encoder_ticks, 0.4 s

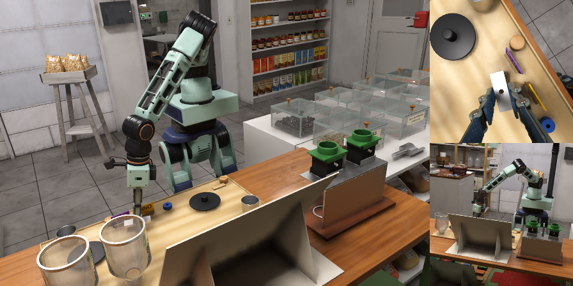R joints 19 59 -38 91 39 38 36, 401 -429 55, -5 -17 -98, -95 30 -1, 27. Torso joints 438. Base. Camera 1256 -618 647, -80 45 -41, 52 85 -8
2259,2722,1612,3089,2494,2478,2462,27,438,0,0,2048

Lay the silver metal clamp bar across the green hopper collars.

2127,2646,1576,3171,2478,2480,2509,0,439,0,0,2048
